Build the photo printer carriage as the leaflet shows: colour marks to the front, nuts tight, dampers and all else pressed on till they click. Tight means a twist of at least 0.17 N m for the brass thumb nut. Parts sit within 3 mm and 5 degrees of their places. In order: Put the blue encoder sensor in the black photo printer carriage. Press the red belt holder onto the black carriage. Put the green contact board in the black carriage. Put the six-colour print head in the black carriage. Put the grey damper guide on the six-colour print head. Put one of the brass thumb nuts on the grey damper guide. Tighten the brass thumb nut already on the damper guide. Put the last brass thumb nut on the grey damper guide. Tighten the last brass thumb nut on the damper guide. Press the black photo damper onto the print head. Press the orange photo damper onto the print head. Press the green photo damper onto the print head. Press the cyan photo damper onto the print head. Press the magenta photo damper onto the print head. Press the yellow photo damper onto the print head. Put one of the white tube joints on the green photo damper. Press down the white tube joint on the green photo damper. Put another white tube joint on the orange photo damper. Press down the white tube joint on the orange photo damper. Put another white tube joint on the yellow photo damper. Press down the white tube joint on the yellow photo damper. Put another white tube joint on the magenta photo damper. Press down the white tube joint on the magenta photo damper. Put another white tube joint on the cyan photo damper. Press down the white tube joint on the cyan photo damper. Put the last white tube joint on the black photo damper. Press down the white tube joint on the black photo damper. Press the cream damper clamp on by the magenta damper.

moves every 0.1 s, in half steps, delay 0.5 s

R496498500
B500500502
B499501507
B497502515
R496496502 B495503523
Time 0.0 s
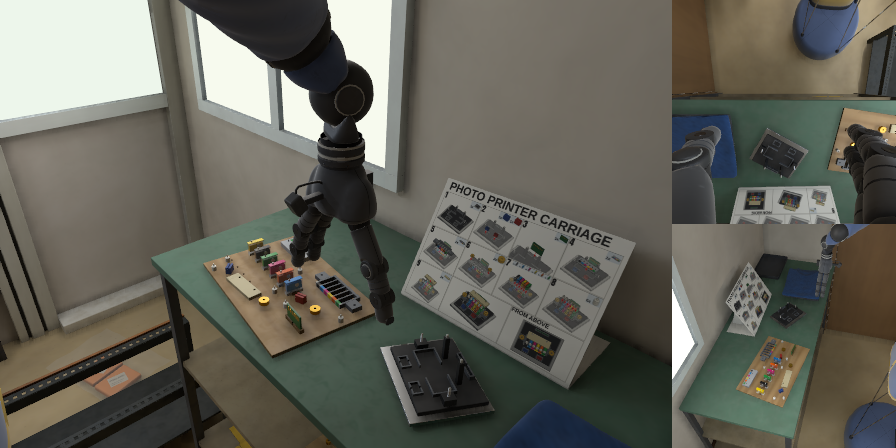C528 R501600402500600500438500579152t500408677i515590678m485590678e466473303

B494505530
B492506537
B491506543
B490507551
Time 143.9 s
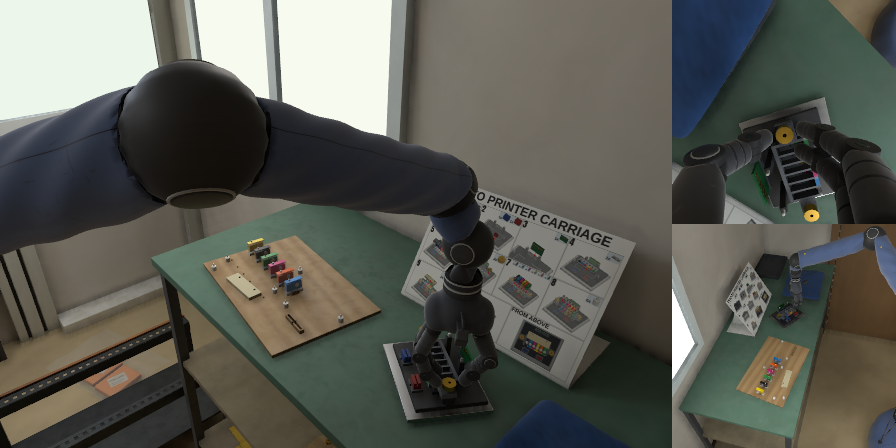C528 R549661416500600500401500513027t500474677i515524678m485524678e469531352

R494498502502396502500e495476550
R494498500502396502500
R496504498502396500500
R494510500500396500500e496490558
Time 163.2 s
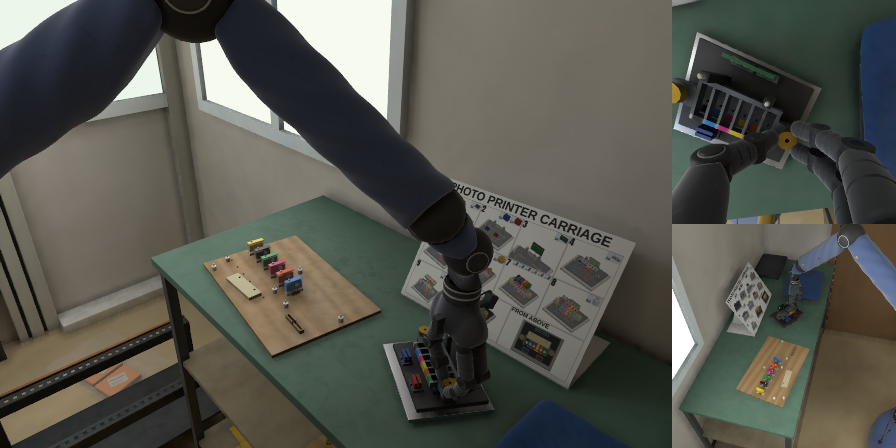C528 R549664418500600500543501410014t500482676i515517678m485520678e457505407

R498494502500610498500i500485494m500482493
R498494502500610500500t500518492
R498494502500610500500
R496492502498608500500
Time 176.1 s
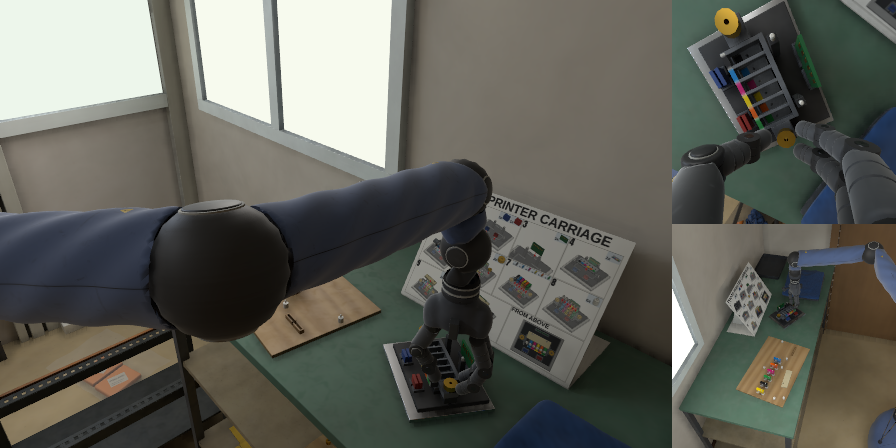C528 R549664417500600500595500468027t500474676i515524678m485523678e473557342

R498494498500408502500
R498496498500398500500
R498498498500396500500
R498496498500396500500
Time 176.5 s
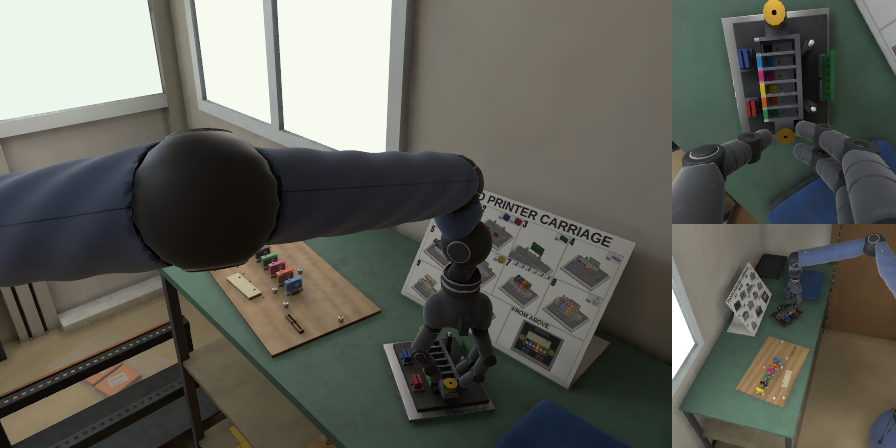C528 R549661417500600500600500506027t500474676i515524678m485523678e471542347

R500496498500396500500
R500496500500398502500
R500498500500396502500
R500498500500396500500
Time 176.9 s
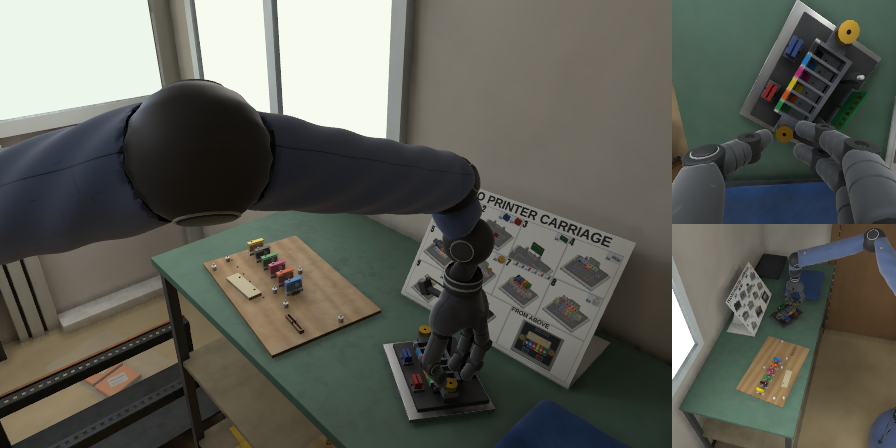C528 R549661417500600500575500566027t500474676i515524678m485523678e469533351

R498498500502396500500
R498502502502396500500
R498508502500398500500
R498512502500398500500
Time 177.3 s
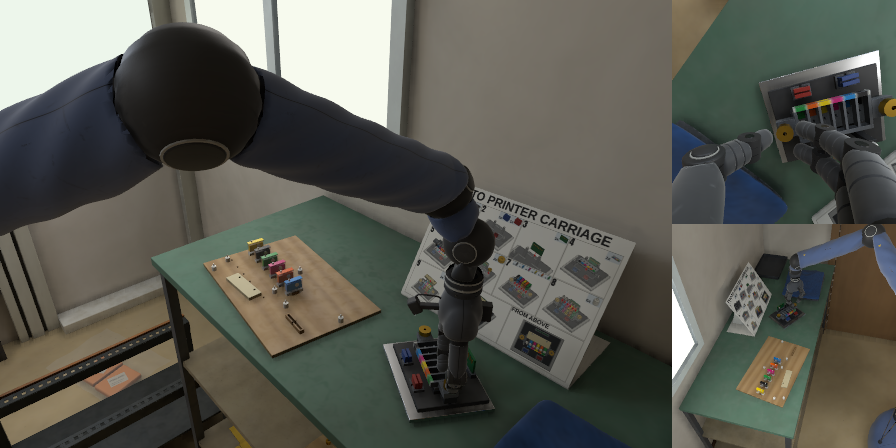C528 R550661417500600500506500600027t500474676i515524678m485524678e467523359

R498512502500400500500
R498508500500432500500
R498500500502474498500
hold
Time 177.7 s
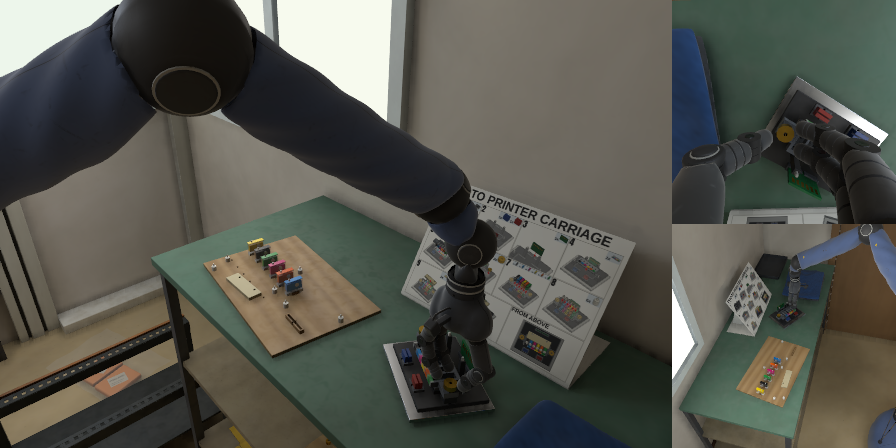C528 R550661417500600500433500574027t500474676i515524678m485524678e464515369

hold
hold
Rt500502500i500497500m500498500
Rt500510500i500490500m500490500
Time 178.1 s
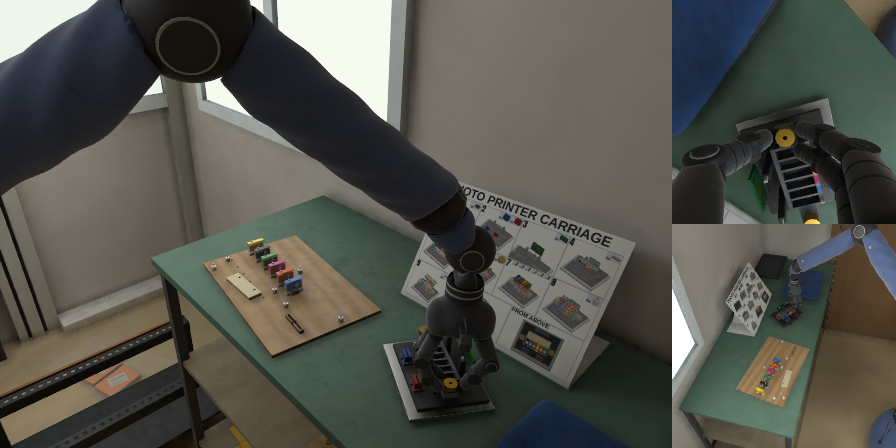C528 R550664417499600499401499515027t500474676i515524678m485524678e463510380

Rt500504499i500497499m500498499
Rt500501500i500498500m500499500
Rt500501500i500499500m500499500
Rt500508498i500493498m500494499
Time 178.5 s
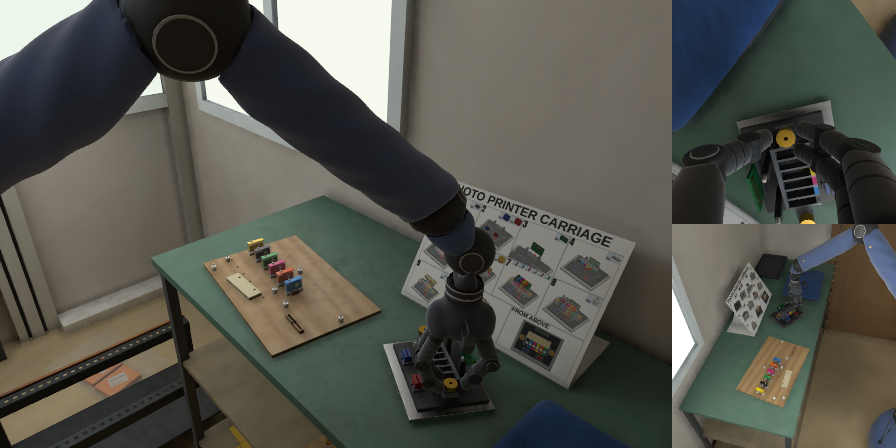C528 R551664417500600500401500513027t500474676i515524678m485524678e462510379

Rt500513495i500489496m500490497
Rt500509496i500492497m500494498
Rt500510496i500491497m500494498
R496496500500518500500t500512495i500490496m500493497
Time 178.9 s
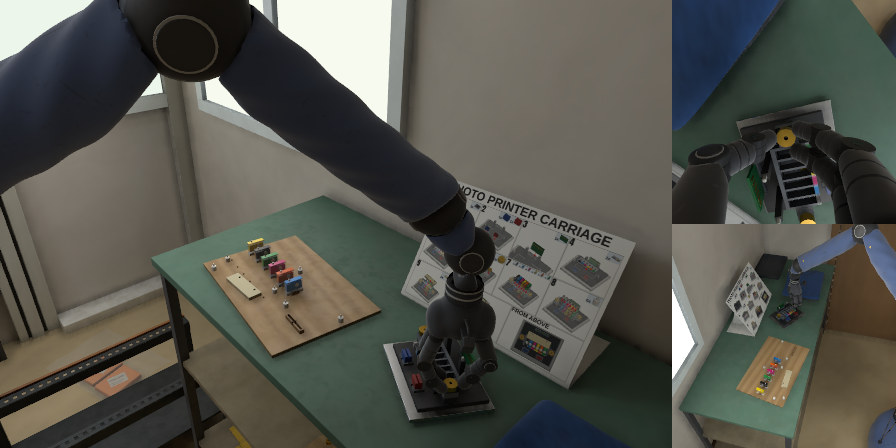C528 R551664417500600500401500514018t500479676i515519678m485519677e462510379

R496498498500540500500t500513495i500489496m500492497
R496498496500568500500t500514494i500489496m500491497
R496496498500592500500
R496498500500604500500t500516493i500489496m500487495
R494498500500606500500t500518492i500488495m500485493
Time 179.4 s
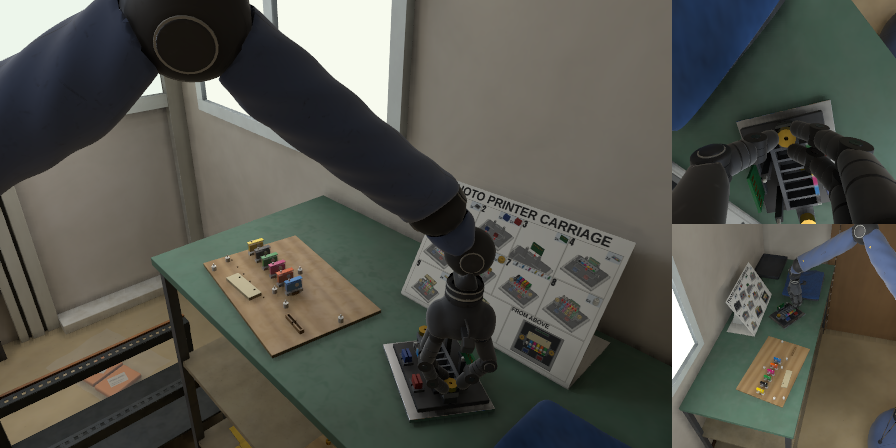C528 R551664417500600500401500514012t500482676i515517678m485515677e462510379

R496500502500606500500t500514495i500492497m500485494
R498504502500602500500t500506498m500489496
R500504504500570500500t500507497i500495497
R502504504500528500500
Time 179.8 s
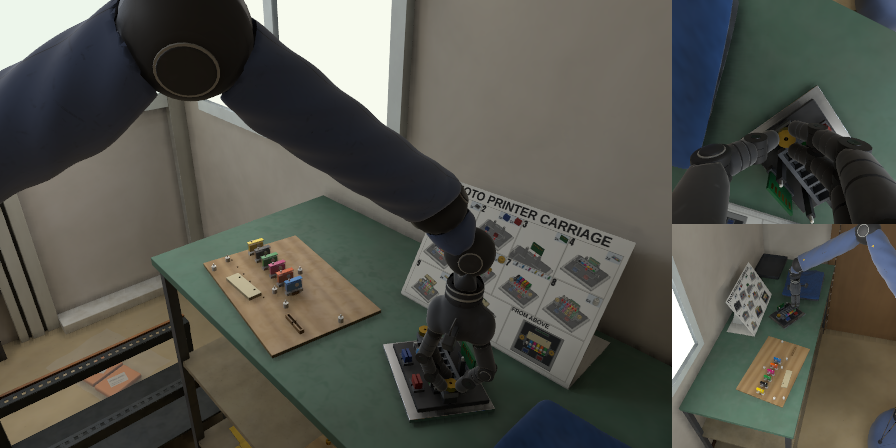C528 R550664416500600501419500558011t500483675i515514677m485517678e464514371

R502504504500506500500t500508497i500494497m500487495
hold
Rt500508496i500493496m500486494
Rt500504498i500497498m500490496
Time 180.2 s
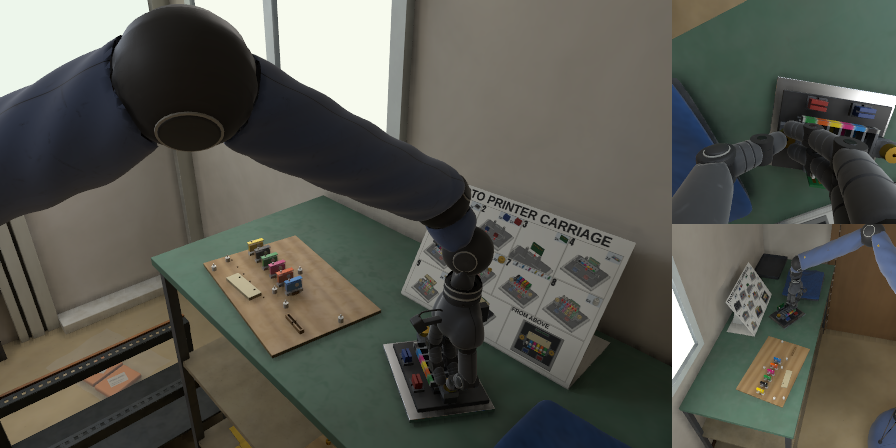C528 R549664416500600501484499599000t500492672i515509675m485516677e467522360

Rt500494502i500507501m500499499
Rt500485505i500515503m500507501
Rt500483505i500517503m500508501
Rt500479507i500519504m500508502
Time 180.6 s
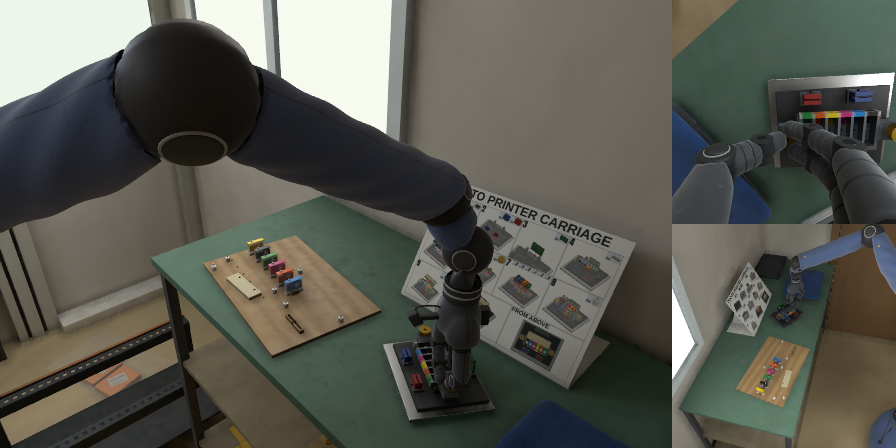C528 R549664416500600500496500600000t500492672i515508675m485516677e467524359

hold
Rt500497501i500503501m500501501
Rt500502499i500499500
Rt500503499
Rm500500499
hold
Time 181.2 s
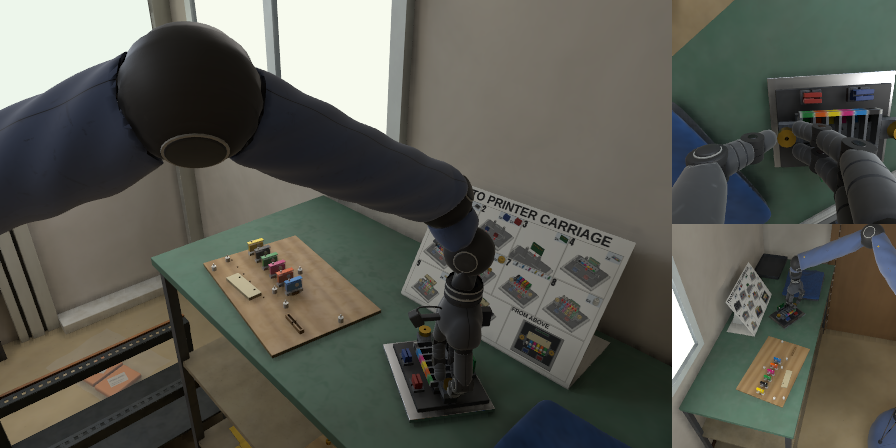C528 R550665416499600500496500600024t500476676i515522678m485523678e468525359

hold
R492478506t500498500i500502500m500503500
R486460516500502500500t500489500i500510500m500511501
R469458535500506500500t500487500i500512500m500513501
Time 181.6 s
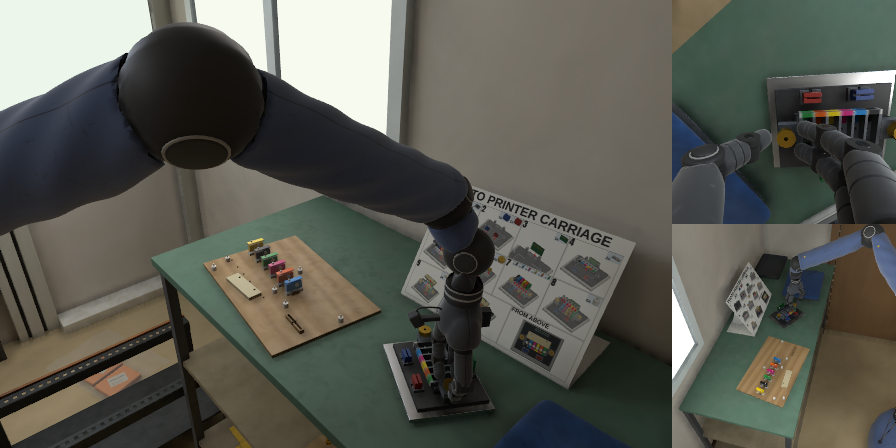C528 R550664416500600500496500600029t500474677i515525679m485524679e467524359

R450468557500510500500m500510500
R436478576500514500500
R427482586500516500500t500499500
R421484594502516502500
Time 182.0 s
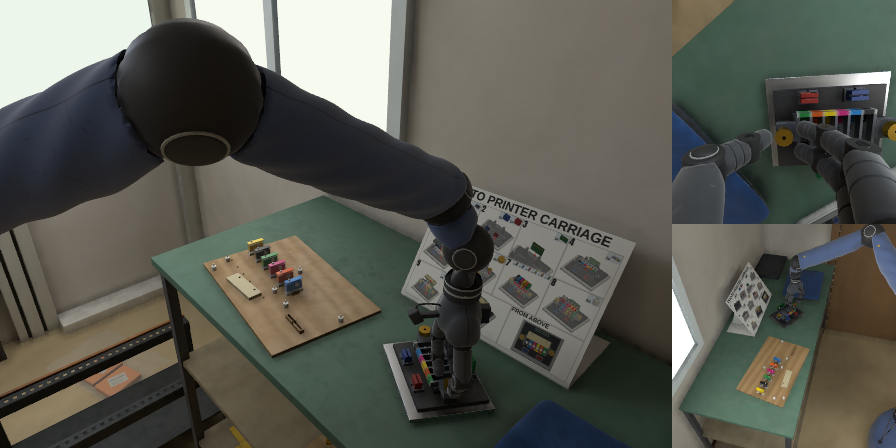C528 R549662417500600501496499600031t500473677i515526679m485526678e467523359

R421484594502516502500
R421486594500518500500
R421490594500518500500
R419492596502516502500
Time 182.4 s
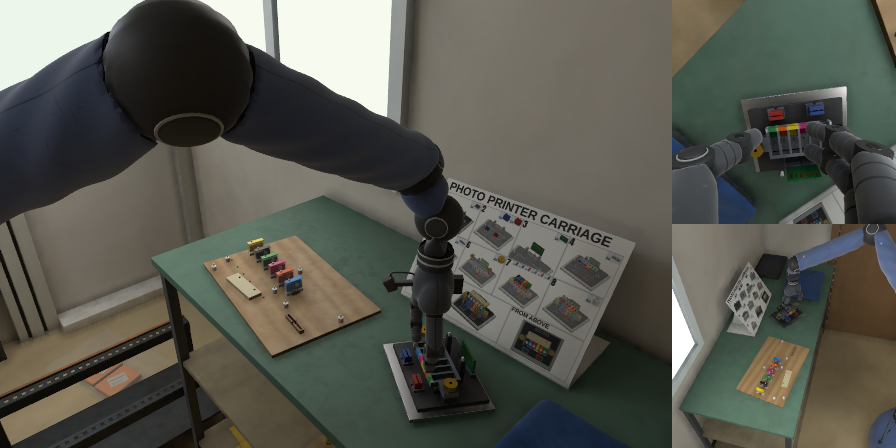C528 R538656431500600501505499600054t500461677i515537679m485537678e465519360

R421492596502516502500
R419494596500516500500
R419494596500518500500
R419494596502518502500
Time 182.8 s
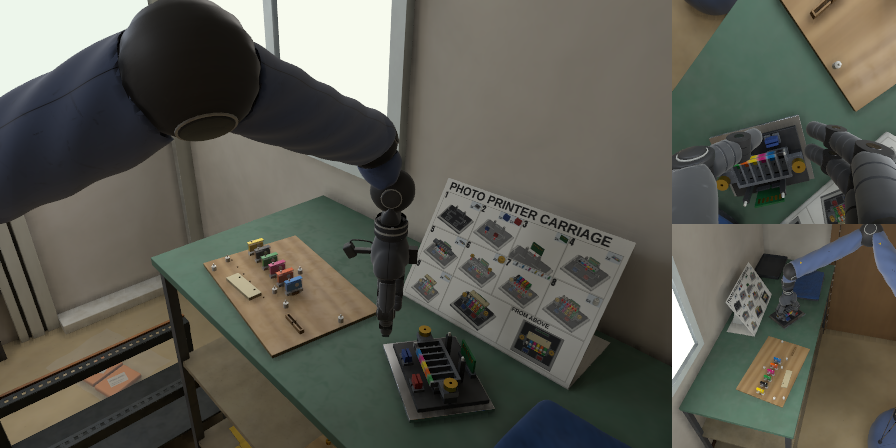C528 R522653451501600501518499598054t500461677i515537679m485538678e466520364

R421496594502516500500
R419498594500516500500
R419498596500516500500
R421500594502516500500
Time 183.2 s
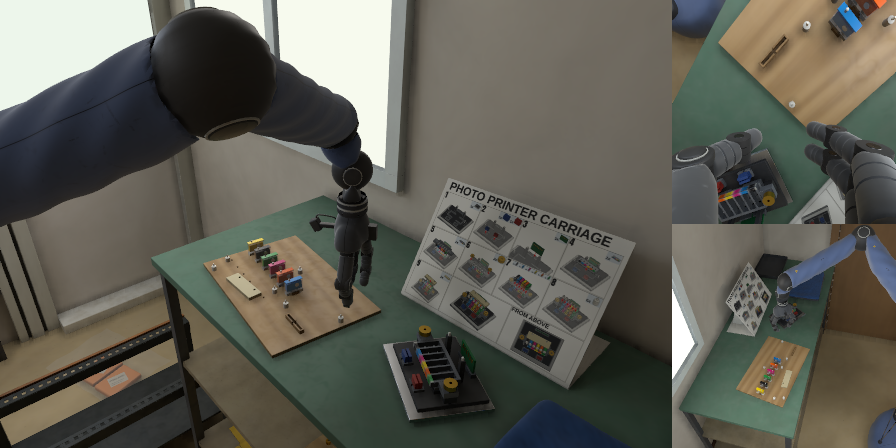C528 R505652472501600501530499595054t500461677i515537679m485538678e469523374

R419500594502518500500
R421500594502518500500
R421502594500516500500
R423506590500516500500
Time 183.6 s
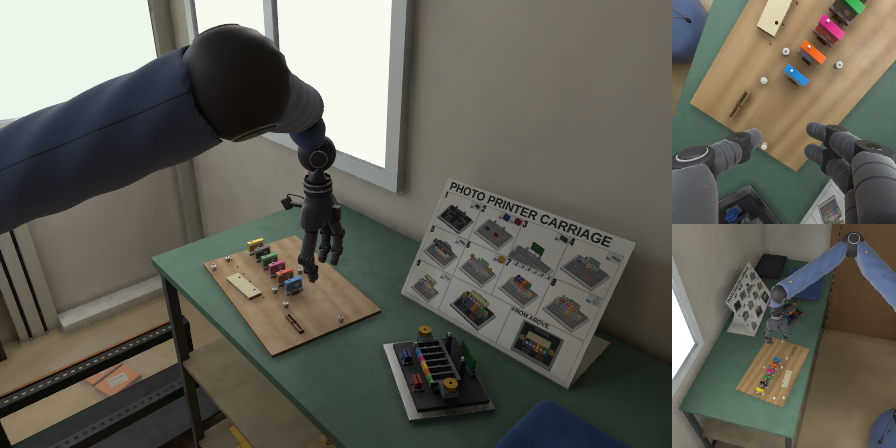C528 R488651493501600501543499590054t500461677i515537679m485538678e471528388

R423508588502516500500e495568592
R430508580502514500500
R438508572502512500500
R448512559502512500500e482538574
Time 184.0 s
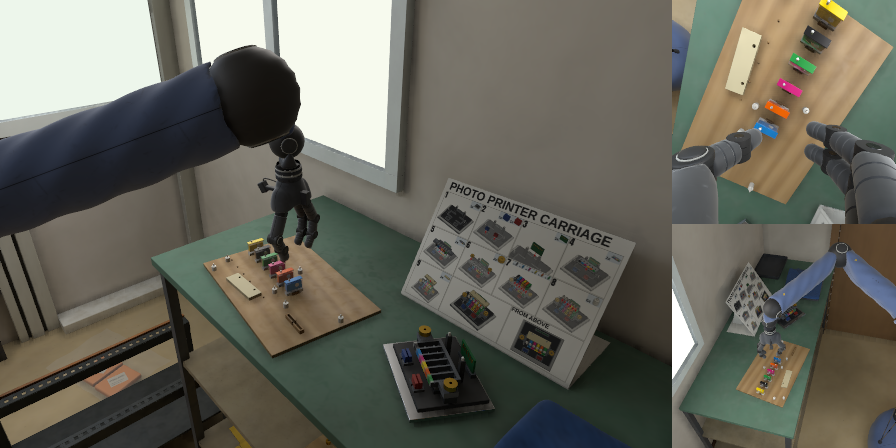C528 R471652514501600502554498584054t500461677i515537679m485538678e472536405

R459516547500510500500e482526560
R473522529e487518542
R486526514e491504522
R494516502e494496512
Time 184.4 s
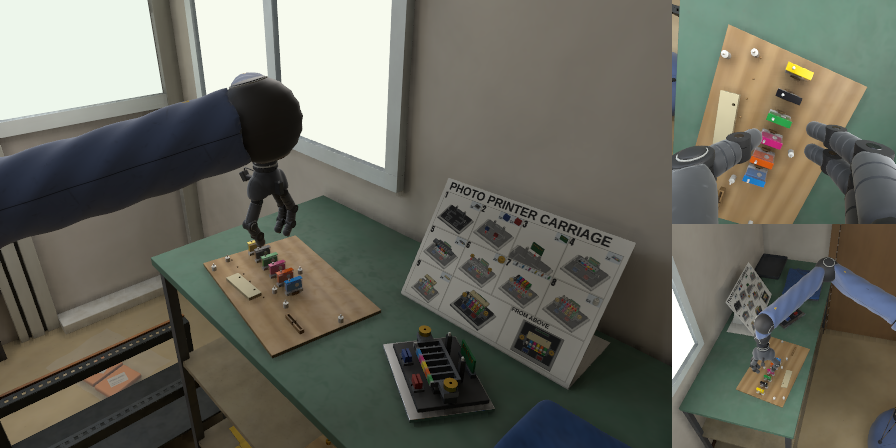C528 R456654534501600502564498577054t500461677i515537679m485538678e471549424

Re498500504
hold
R500496498
Ri500511500
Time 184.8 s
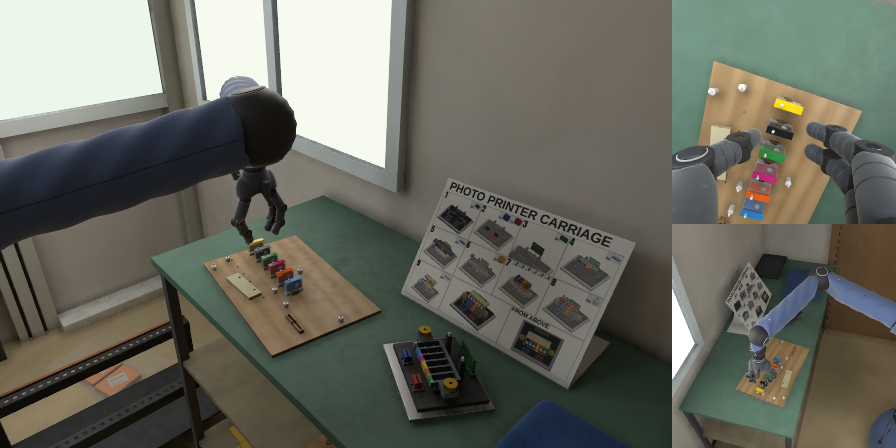C528 R448659543501600501568499573054t500461677i515537679m485538678e468555437

Ri500516501
Ri500516501
Ri500516500
Ri500513500
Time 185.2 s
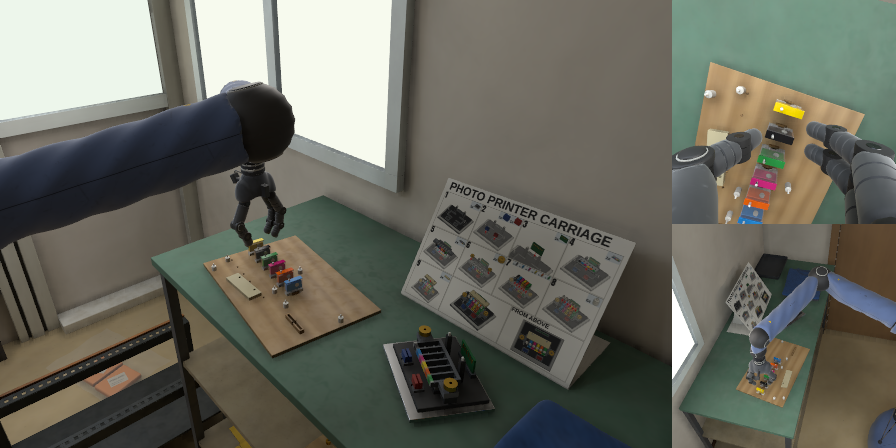C528 R448660543501600502568498574054t500461677i515537679m485538678e467554438

Ri500510500
Ri500507500
Ri500506501
Ri500506501
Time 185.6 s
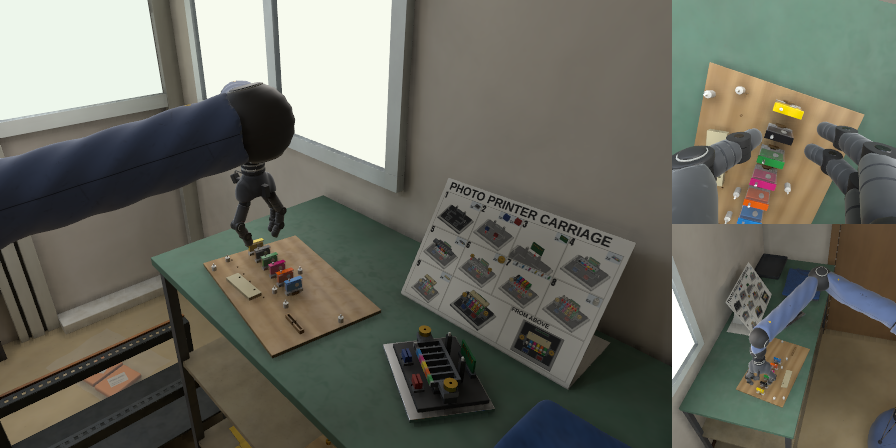C528 R448660544501600502568498574062t500461677i515553680m485538678e467554438

Ri500505500
Ri500506500
Ri500506500
Ri500505500
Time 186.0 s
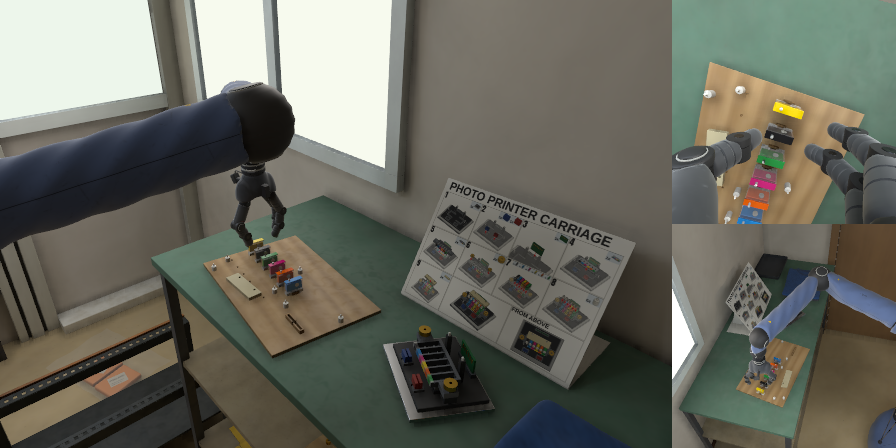C528 R448660544501600502568498574068t500461677i515566680m485538678e467554438

Ri500506500
Ri500506500
R498496496i500506499
R498496494i500506499
Ri500506499
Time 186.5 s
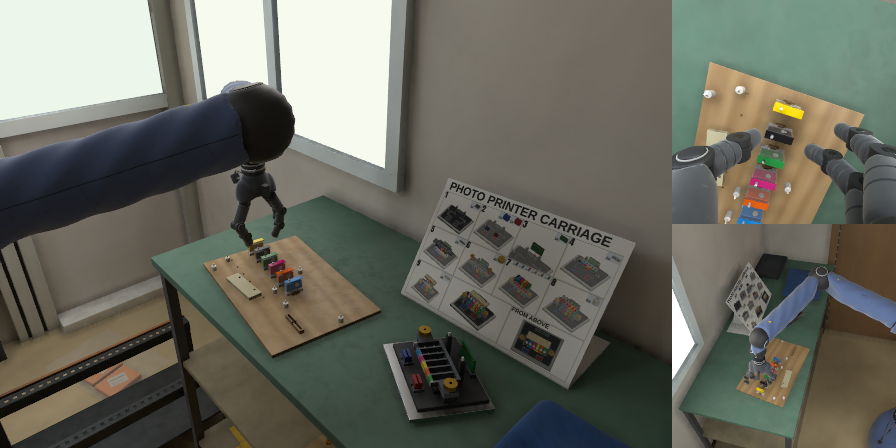C528 R448660544501600502568498574073t500461677i515575680m485538678e467554438

Ri500506499
Ri500504499
hold
R498504496
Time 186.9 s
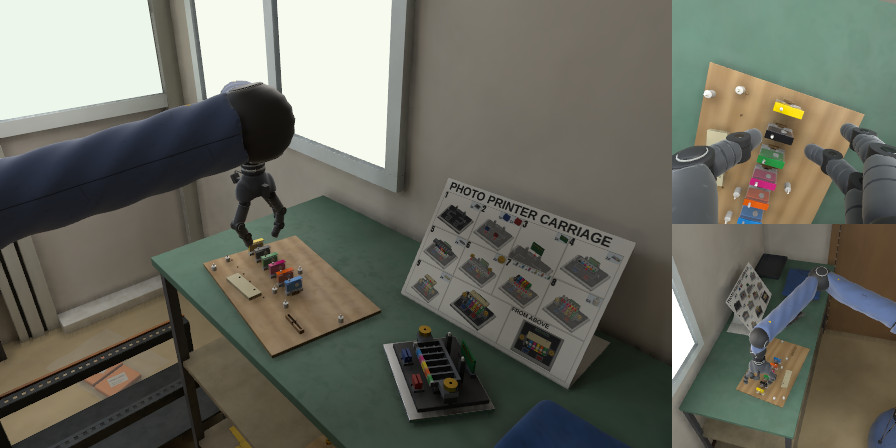C528 R448660543501600502568498574077t500461677i515582680m485538678e467554438

R494520496e496496508
R494530498e492490514
R496528498e496500510
R498518496502498500500
hold
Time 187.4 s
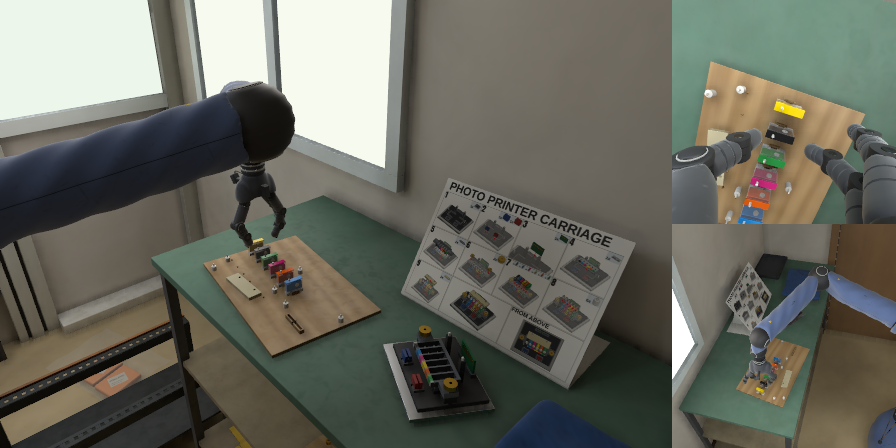C528 R448660543501600502568498574080t500461677i515590678m485538678e467553437

hold
R498496498
hold
hold
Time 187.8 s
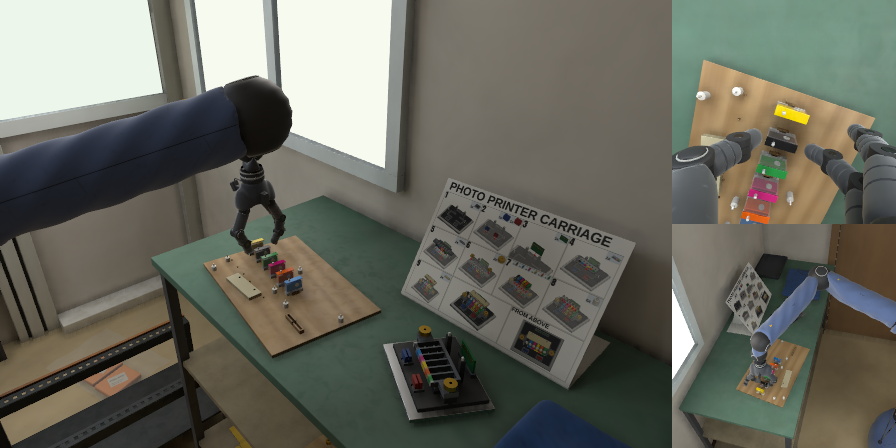C528 R447666543501600501568498574081t500461677i515590678m485538678e466552439

Rt500509500m500491500
Rm500490501
Rm500490501
Rm500491500
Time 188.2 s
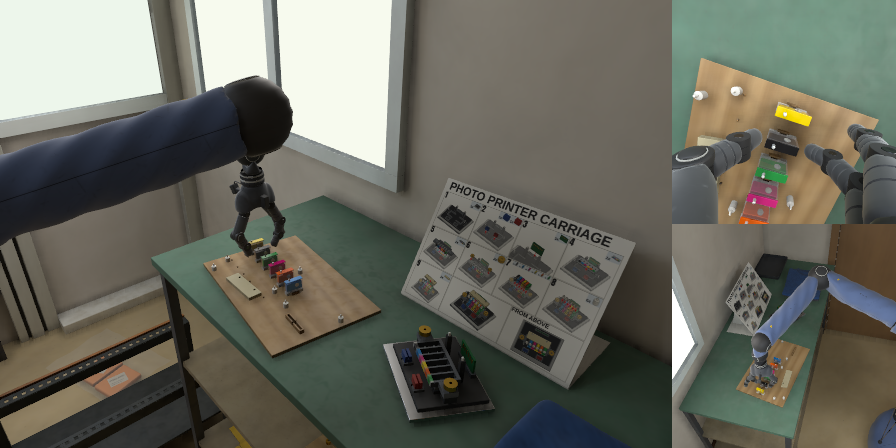C528 R447667543501600502567498574081t500461677i515590678m485538678e466552438

Rt500504499m500488498
Rt500506499m500488498
Rt500508498
Rt500510497
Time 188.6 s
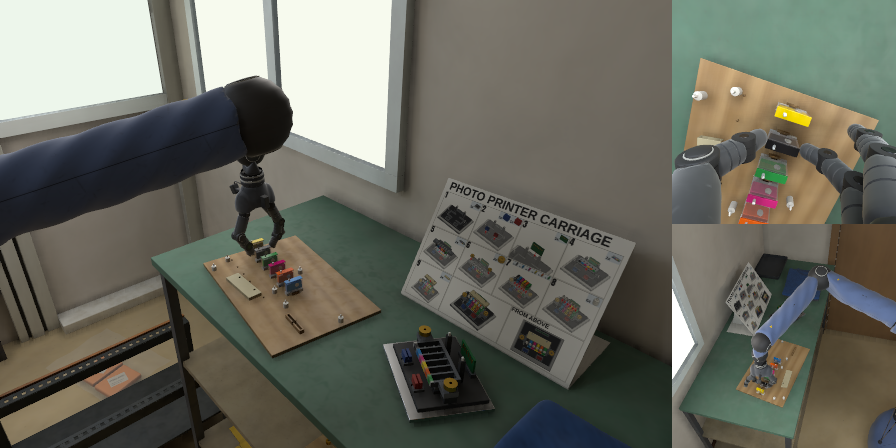C528 R447667543501600502567498574070t500468677i515590678m485531679e466552438

Rt500512497
Rt500513496
hold
hold
R500474496e496490504
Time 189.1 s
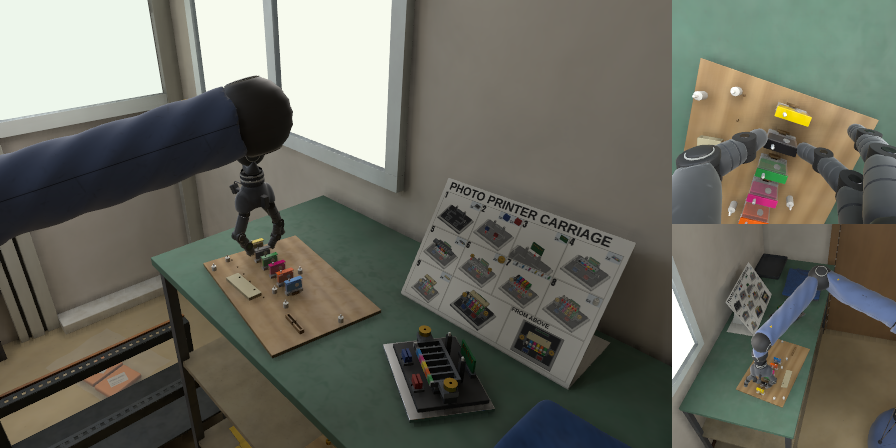C528 R447667543501600502567498574069t500468677i515590678m485528680e466552438

R504450494500502500500e492464498
R519432481500504500500e495448482
R535428463500506500500
R558432442500508500500
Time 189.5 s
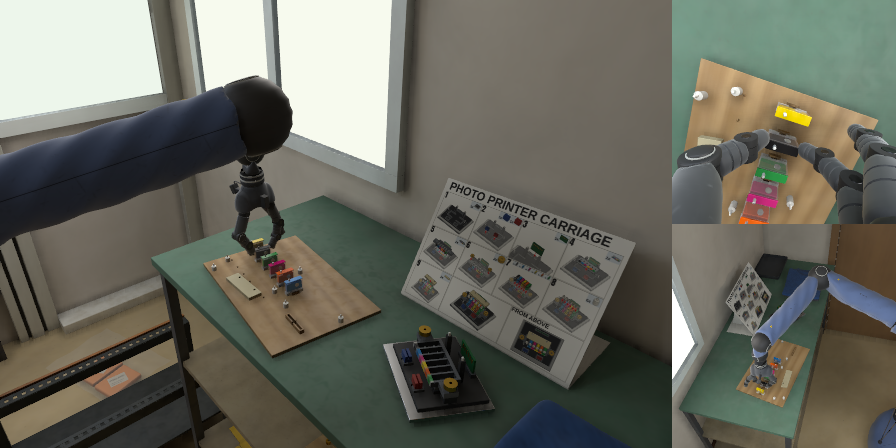C528 R447667543501600502567497574067t500471676i515590678m485530681e466552438

R574440426500510500500
R582452418500510500500
R586462414500510500500
R589470413500510500500
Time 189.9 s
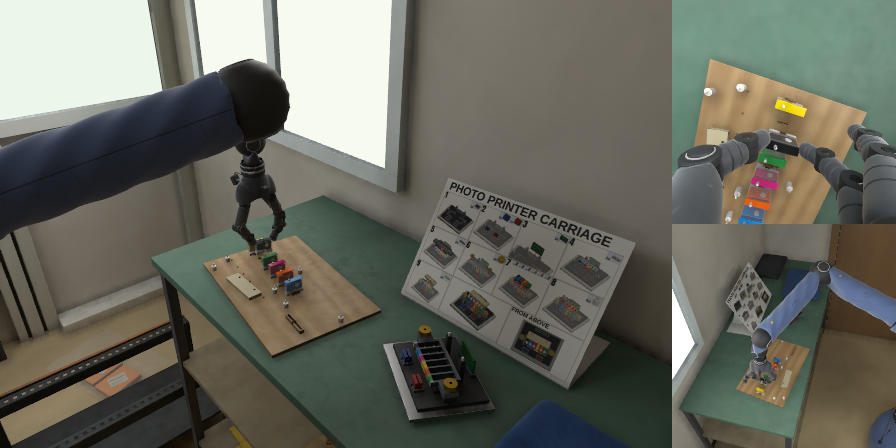C528 R449659541502600502568497573067t500471676i515590678m485531681e465544436

R589474411500510500500
R589478413500510500500
R589480413500512500500
R591484411498512498500
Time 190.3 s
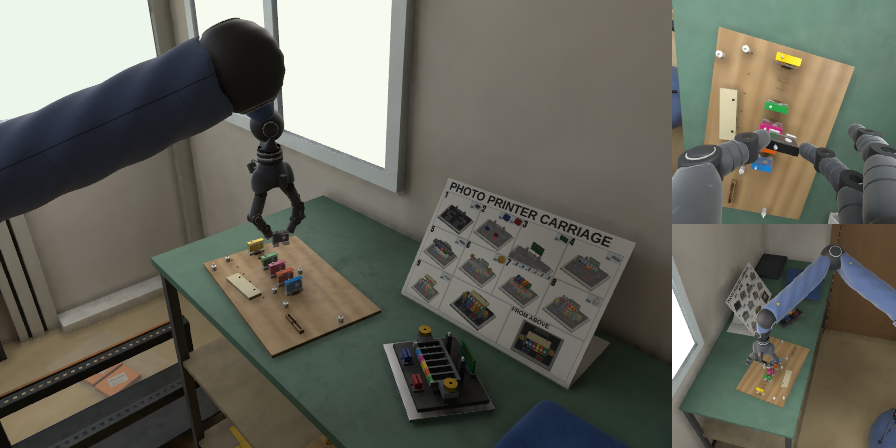C528 R464647527502600502573497568067t500471676i515590678m485531681e466529420

R591486411498510498500
R591490413500510498500
R589494413500510498500
R589496413500510498500
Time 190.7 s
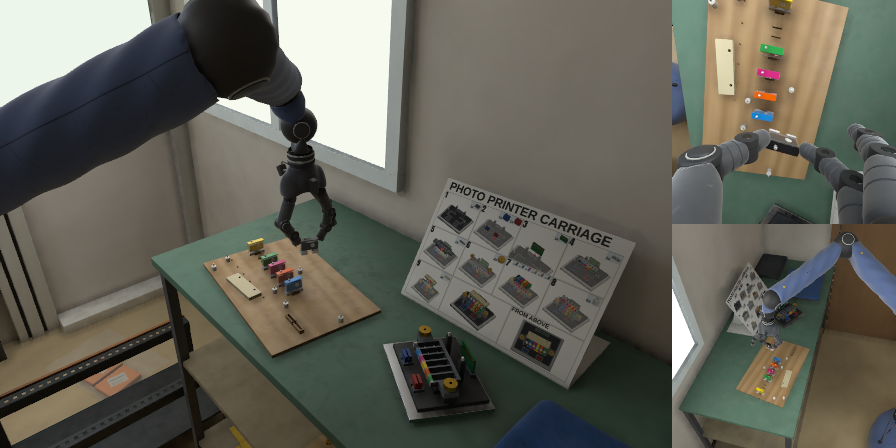C528 R483642508502600503578497563067t500471676i515590678m485531681e466520402

R589498413500510498500
R589502413498510498500
R586504414498510498500
R578508424500510498500
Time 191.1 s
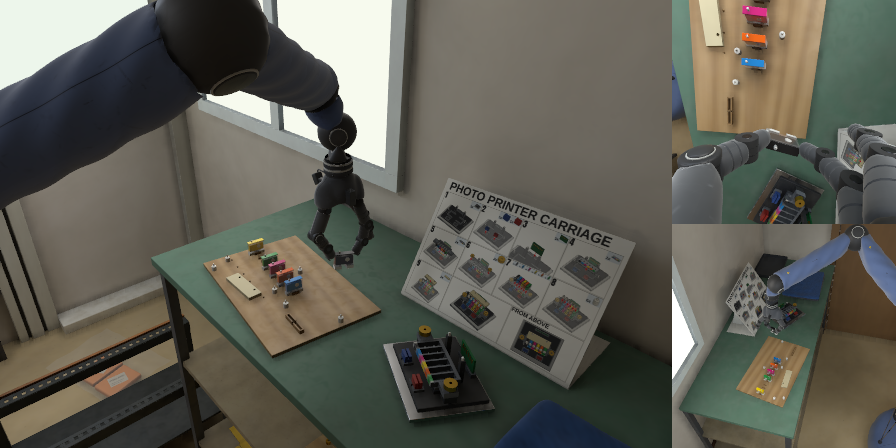C528 R504640488502600502583497556067t500471676i515590678m485531681e465516388

R570512430500510498500
R558516440500508498500e514530494
R547520453500506498500e516534498
R529524471e516532508
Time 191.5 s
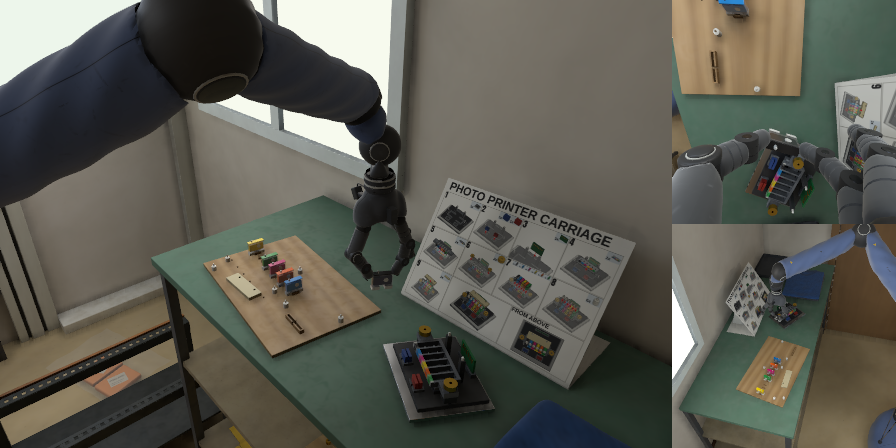C528 R524640469503600502587497549067t500471676i515590678m485531681e465515378

R512528486e514528514
R502518496e512522516
hold
hold
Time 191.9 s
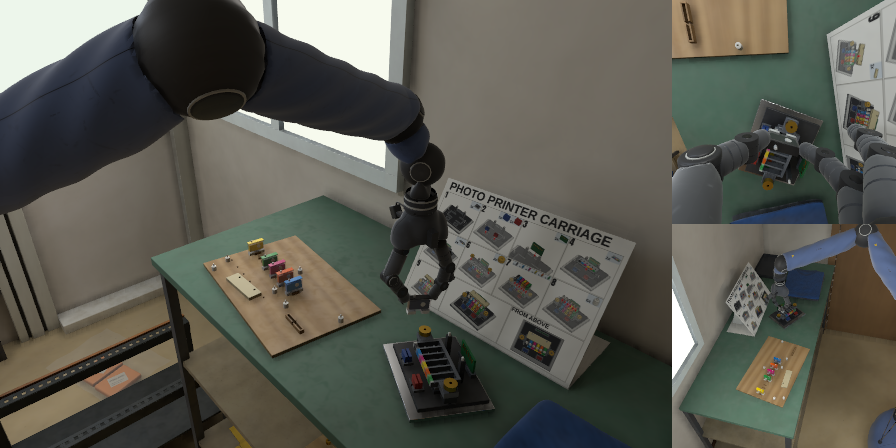C528 R539644453503600502590497543067t500471676i515590678m485531681e466518373

hold
hold
R496498502
R496504504494500500500
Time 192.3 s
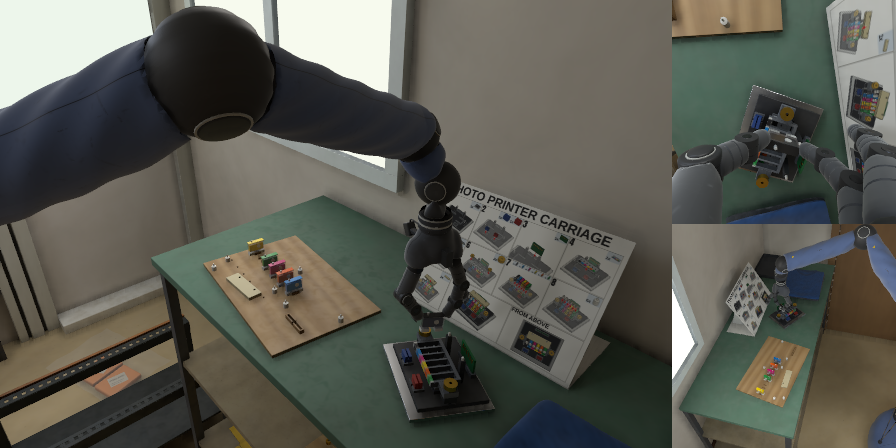C528 R544649449503600502591496542067t500471676i515590678m485531681e468522372

R496516506488500500500
R494524510482500499500
R496526510480498499500
R496526510480498497500
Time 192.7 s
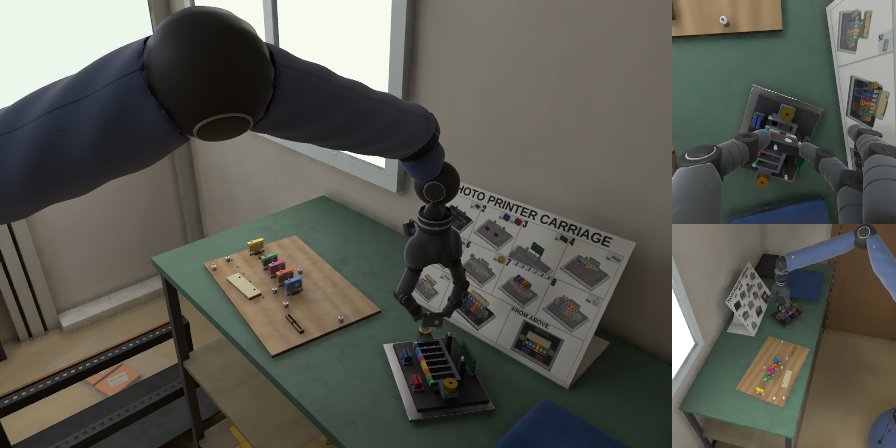C528 R544649449503600502591496542067t500471676i515590678m485531681e468522371

R494524508480500497500
R494518506486500500500
R496510502
R498502500
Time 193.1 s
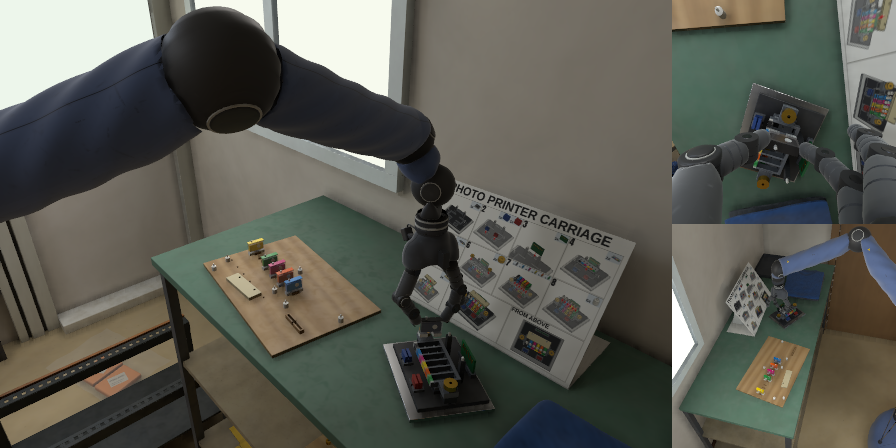C528 R544654450503600492591500542067t500471676i515590678m485531681e469523380

R498496504502500498500
R500496506504500500500
R502498502504500500500
R502500496510500498500
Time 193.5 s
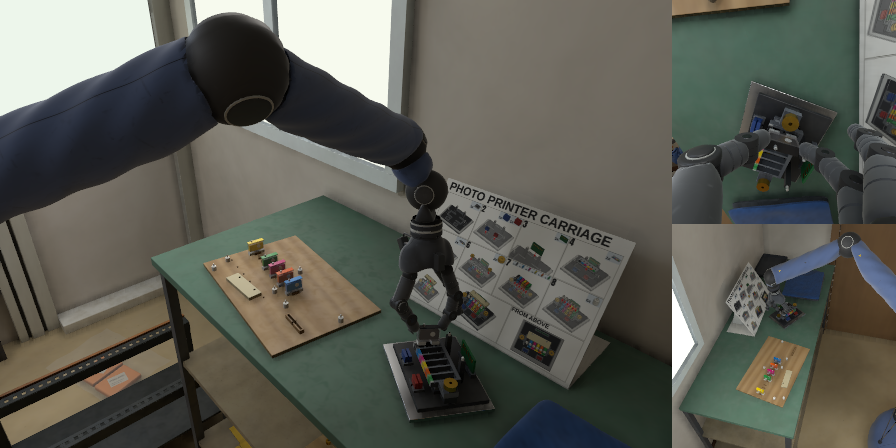C528 R543659451504598481590505543067t500471676i515590678m485531681e470526394

R498500490520500495500
R494498486522500493500
R494498490
hold
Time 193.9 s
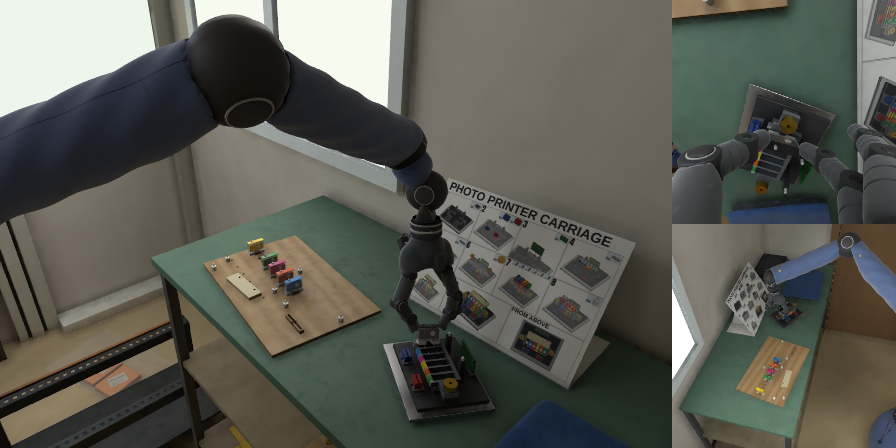C528 R544659452504598483590504543067t500471676i515590678m485531681e470526394

hold
hold
R498496500502500500500
R496496498
